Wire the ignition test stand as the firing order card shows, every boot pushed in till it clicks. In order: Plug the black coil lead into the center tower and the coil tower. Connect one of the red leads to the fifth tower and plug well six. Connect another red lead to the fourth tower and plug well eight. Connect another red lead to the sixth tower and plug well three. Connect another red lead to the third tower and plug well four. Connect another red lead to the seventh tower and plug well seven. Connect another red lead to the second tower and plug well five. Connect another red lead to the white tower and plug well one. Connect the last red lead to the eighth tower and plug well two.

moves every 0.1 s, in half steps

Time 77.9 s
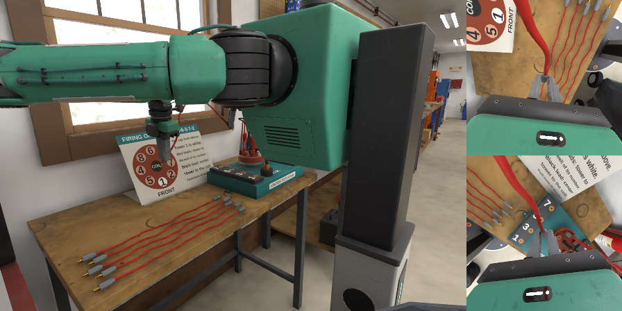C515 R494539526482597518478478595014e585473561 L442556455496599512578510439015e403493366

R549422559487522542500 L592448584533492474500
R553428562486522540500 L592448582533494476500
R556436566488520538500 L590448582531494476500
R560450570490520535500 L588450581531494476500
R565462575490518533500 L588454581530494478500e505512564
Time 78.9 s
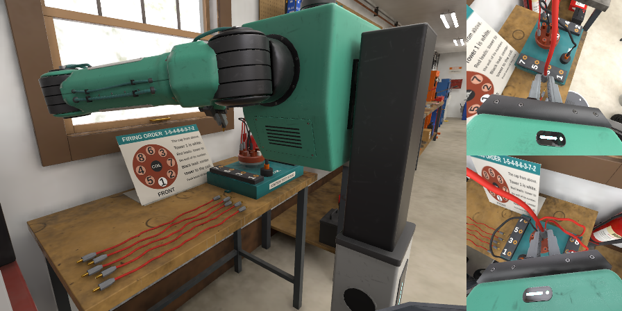C515 R528522567433573515519497598014e653493538 L491535500528575561588505453015e408501400

R518556536497504508500 L565536561513498492500
R502568520498502504500 L557564554507498495500
R489574509500502502500 L547584545504498498500
R482578502 L536598536e534568536
R480578498 L526604529e531566523
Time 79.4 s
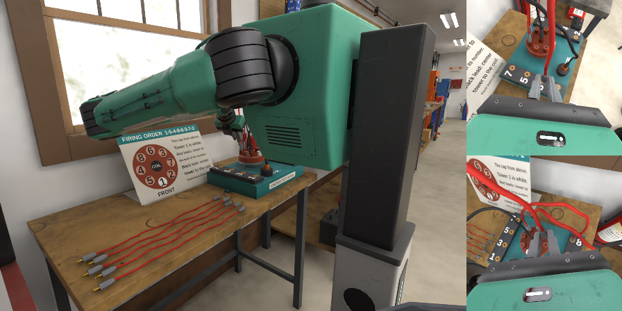C515 R527540572431571516521499598014e654494537 L504552512530571564589504455015e418517416

R478572499 L517602522e530564515
R476566501 L512596519e527558509
R478558501 L512580517
R480550500 L510562515
R484536498 L507542511
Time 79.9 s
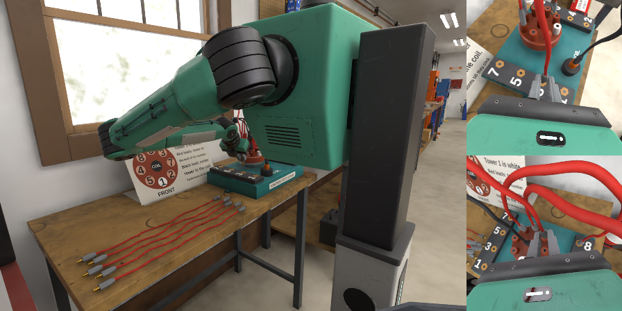C515 R520559573431571515521499598014e646494544 L508576519530571564589504455015e425531419

R490522499 L505526507
R494512499 L502514504
R496504498 L502506500
R498500496 L502502498
hold
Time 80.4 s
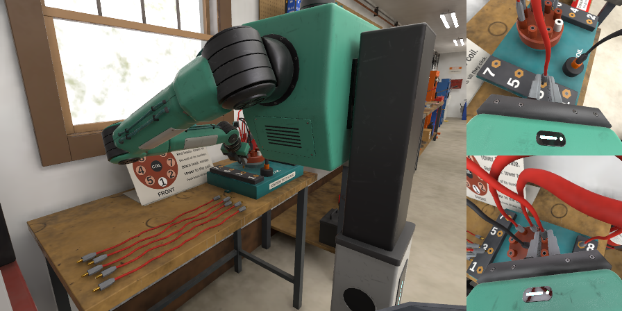C515 R518562573431571516521499598014e643494546 L509580520529571564589504455015e427534419

L500498498
hold
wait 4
R497496494 L499498494
hold
hold
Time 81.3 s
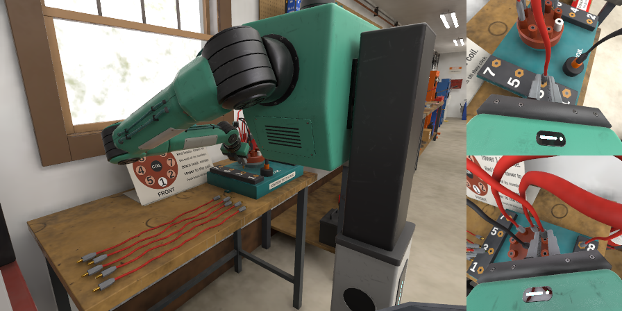C515 R518562573431571516521499598014e643494546 L508580520529571564589504455015e427534419

R500498496
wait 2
R499502494 L498504496
R499508490 L498508496
R499510492 L500508496
R500508496 L500506498
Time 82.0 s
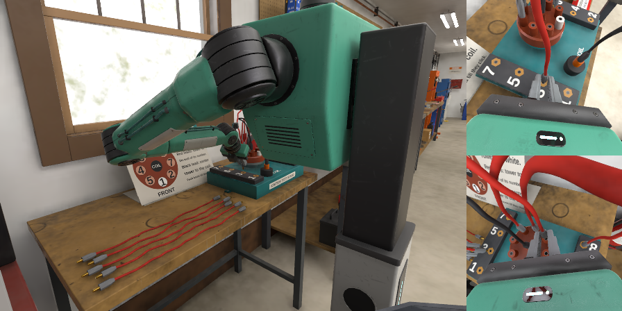C515 R518564572431571516521499598014e642495546 L508581520529571564589504455015e427535419

L500504498
R502500496
hold
hold
hold
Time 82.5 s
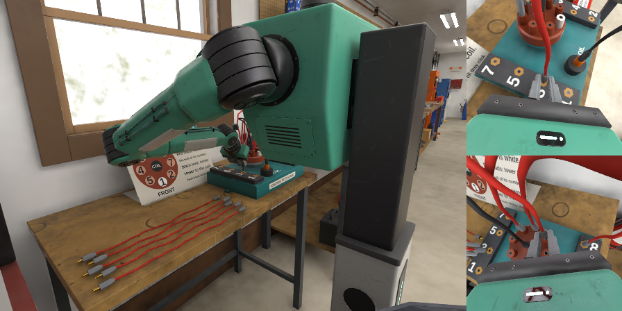C515 R518565572431571516521499598014e642495546 L508582520529571564589504455015e427535419

R500504498 L502504496
R502510498 L502512496
R502512496 L502514498
R502510496 L502512498
R502514496 L502514496
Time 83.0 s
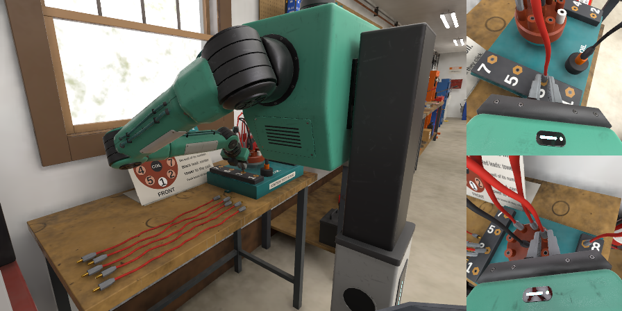C515 R518567572431571516521499598014e642495547 L508585520529571564589504455015e428537418

R502520496e489498509 L500520496
R502528496e481498512 L500528496
R502530496 L500530498
R500528496 L500528498
R500518496 L500520498
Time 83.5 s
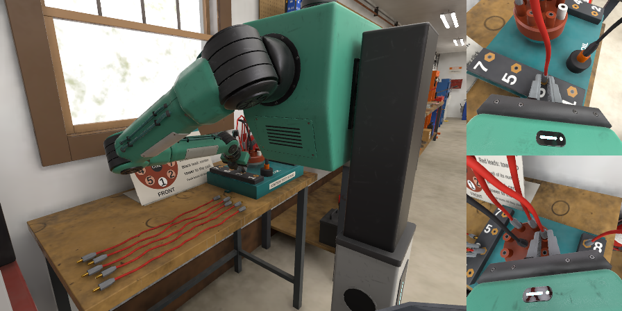C515 R518571572429569517521498598014e640495548 L508588520530569566589504455014e429540417

R500508496 L500508498
R500498496 L500498498
hold
R500500496 L500500496
L500502496
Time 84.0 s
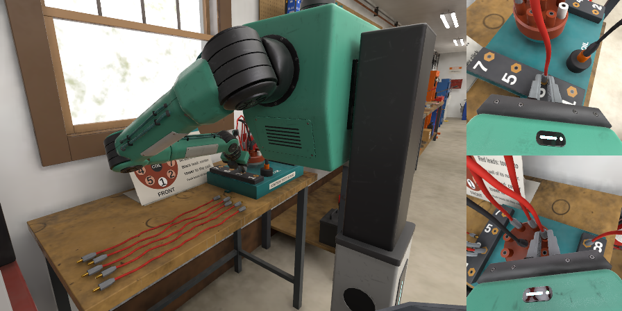C515 R518571572430570516521499598014e640495548 L508588520530570564589504455014e428539417

hold
hold
R502502496500500498510 L500502496500500500510
R502502496500500498509 L500502496500500500509
hold
hold
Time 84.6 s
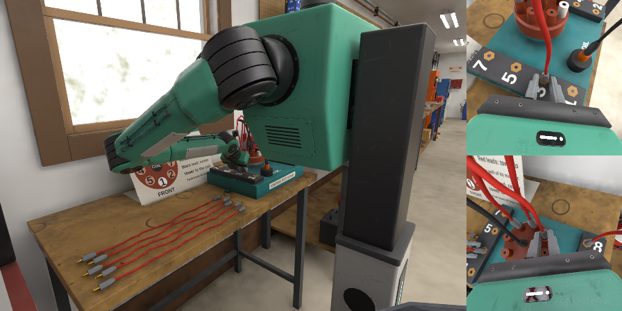C515 R518571572431570516521499598014e640495548 L508589520530570565589504455023e429540417

L502498498
hold
R504490496 L499492494
R509482493 L496484486e488482499
R519472492502498500500 L489476477498500502500e481476494
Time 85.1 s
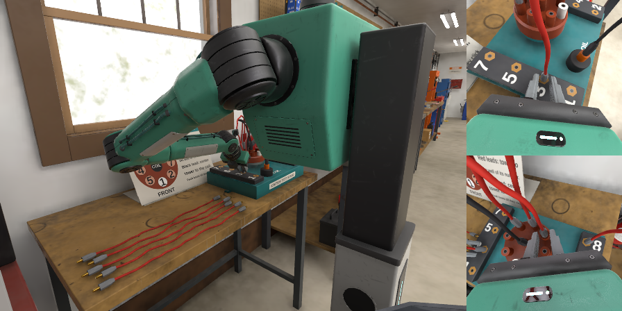C515 R519570572431571516521499598023e642495547 L508588519530570565589504455023e428538417

R527460491502498496500 L482470468496502502500e476474485
R531446490505494489500 L477470458494502503500e471468479
R533434490506490481500 L468472451491500505500
R535424490509486473500 L459478444485500508500
R531418492510482465500 L451486443479502512500
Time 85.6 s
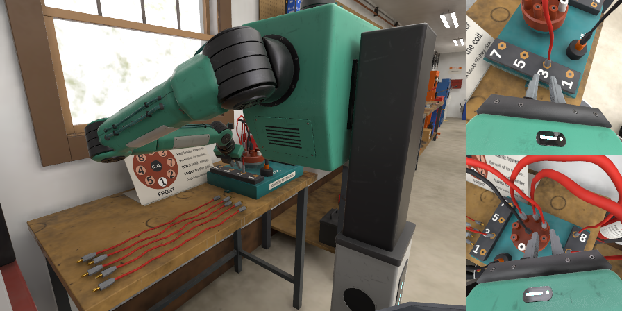C515 R528555570440579515513491599023e650494541 L501580508527576559589504454023e420529411

R529414493511478458500 L447494442475502513500
R525412493513478456500 L447498440475502513500e474442483
R519414488515476454521 L442498434474502515511
R509420477515476454500 L438496431472502517500
R496432464515478456500 L435496427470502518500
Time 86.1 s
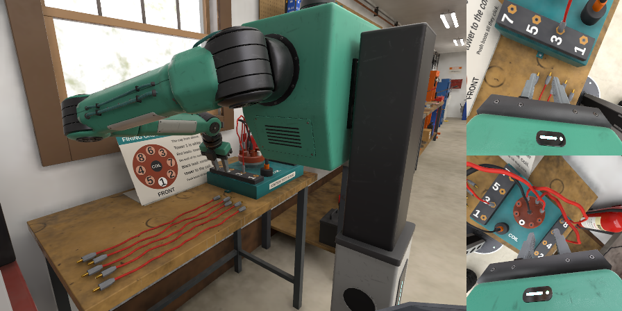C515 R534533567472595516486479597044e642489547 L485579491516591539587505452034e412515405

R478446448515478456500e405444547 L431496423468500518500
R460460432513478458500e383436550 L428496420466500518500e481450476
R444470420514480460500 L424496418466502518500e485448474
R433484409512482462500 L424494418468502518500
R429494406512482464500 L426498416468502518500
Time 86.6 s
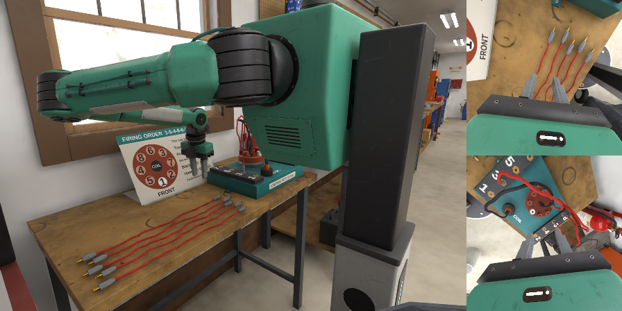C515 R523524549504596526460478589044e610473558 L466578471501599511586505449034e407502396

R429502406512482466500 L424498416468502518500
R433512411510484467500e327434486 L422498414470502518500
R438528417509484469500e333418463 L420500413470500516500
R443542422509484473500e342448456 L419504411470500518500
R450560431509486475500e353498461 L419508411472502517500
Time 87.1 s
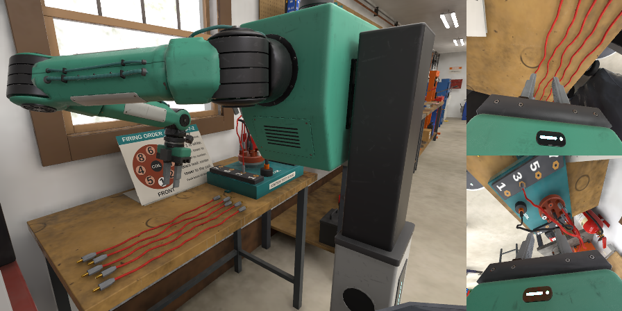C515 R505530526528588538441485579044e565457554 L444578448486598483585503447034e404495384

R455578441507488477500e363532463 L420512415472502515500
R458590446506490481500e375552464 L420516419474500515500
R462598448504490483500e385560459 L424520420476500515500
R464602448504492485500 L427520422477502513500
R462604448505492487500 L427520422477502513500e498498468
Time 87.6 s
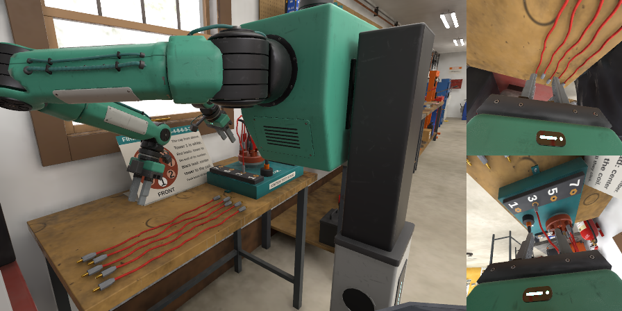C515 R493555511541579546432492573044e531470543 L423583426474589462583501445034e403493371

R462604448505492487500 L427520422479502512500e501496470
R464604450505492487500 L427518424479500512500
R466600454503492490500 L433520429481500512500
R471596459503492490500 L442526436483502510500
R476588467503494492500e455572445 L454532449485502508500
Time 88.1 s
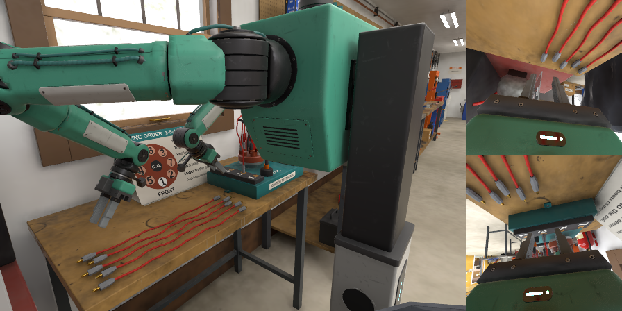C515 R482582498547571552427498568044e510493527 L404590407465578448583500444034e404494362

R483576476502496496500e466560454 L468534463489500507500e503532490
R490558487500498498500 L481530478e503538492
R497540494 L493526489498500502500
R502524498 L500518498
R504512500 L502510500
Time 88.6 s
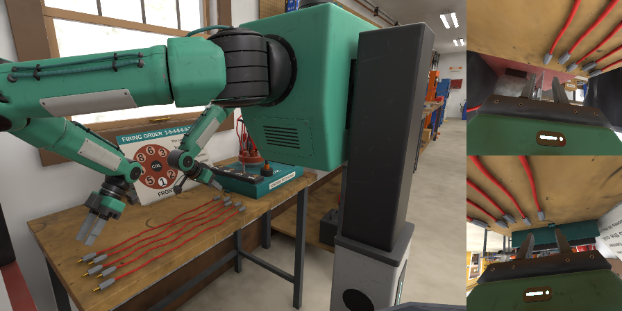C515 R479597495548569554425500567044e505504519 L398598401462573444583499444034e404500361

R504506500 L502504500
hold
hold
R502498500
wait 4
R504500504 L504498504
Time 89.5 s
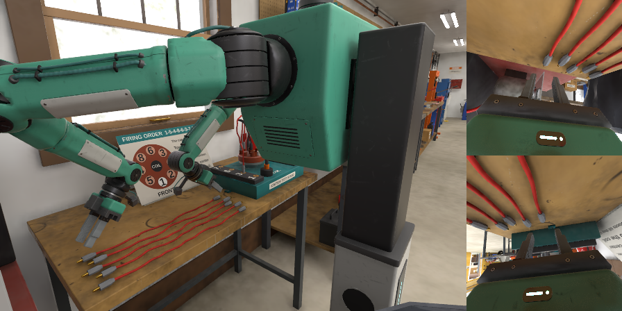C515 R479598495548570553425500567044e505505519 L398599401462574444583499444034e404501361

hold
hold
R504498500
hold
R504498500500500500479 L504498500500500500493
R504506500 L504504500498500502500
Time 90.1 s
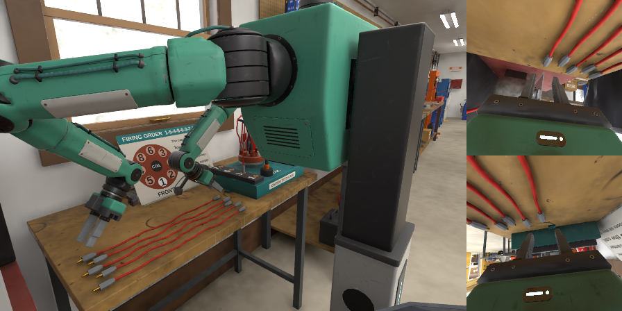C515 R479598495548570553425500567041e505505519 L399599401462574444583499444028e404501361

R504516500498498502500 L504514500496500504500
R502522500 L504524500496500504500
R502526502498500502500 L504528500496498502500
R504528500 L504528500496498502500
R504524500 L504524500
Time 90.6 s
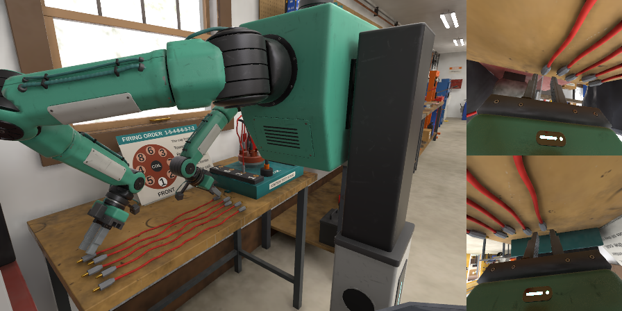C515 R479605495547571553425500566023e506509519 L399606401461570441583500445027e404506366

R504518500 L502518500
R502514500 L502512500
R502508500 L504506502
hold
L502498500
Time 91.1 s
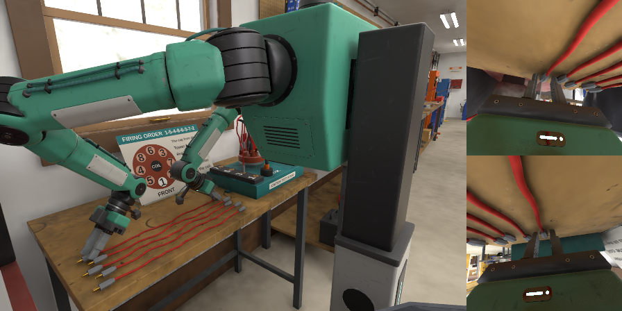C515 R479608495547571553425500566023e505512518 L399609401461570441583500445027e404508367

R504498500500500502477 L502498500500500500473
hold
hold
hold
hold
R502492500 L502492500
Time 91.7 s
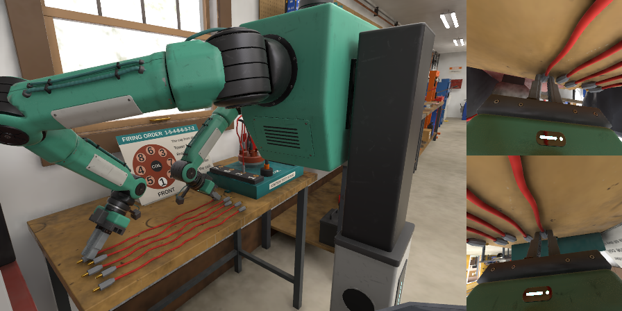C515 R480608495546571553425500566014e506512518 L399609401461570441583500445015e405508367

R502486500 L502486500
R502480500e498484502 L502478500
R504476500e496482500 L504474500
R504482500 L504480500
R502492502
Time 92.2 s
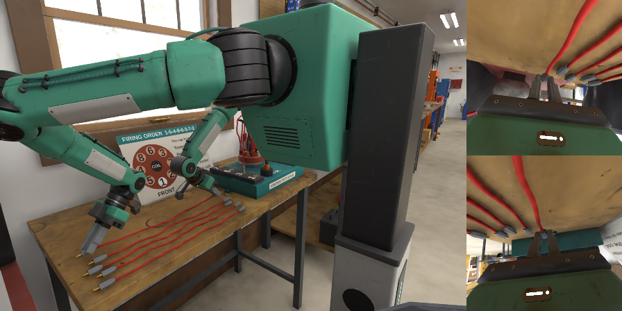C515 R480604495546571553425500566014e505508519 L399605401461570441583500444015e404505365

R502498502
hold
L502496500
R502480498 L504480502e498486502
R500458496 L506456503
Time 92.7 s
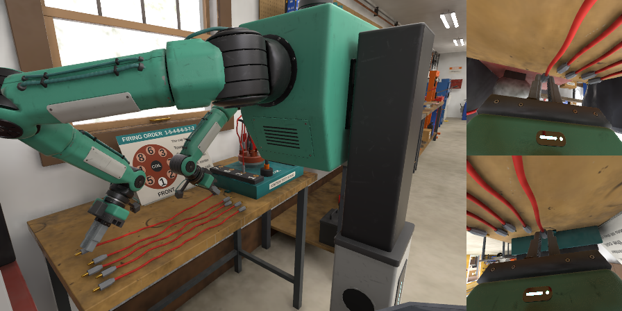C515 R479602495546571553425500566014e505507519 L399603401461570441583500444015e404504365

R502438498498502502500 L513438511502500500500
R506426501497504506500 L518430520504502496500
R513416509493506513500 L528424535509502491500
R520412514490508519500e543426556 L540422550513502486500e498460498
R529410521487512526500e562422567 L552426569518504482500
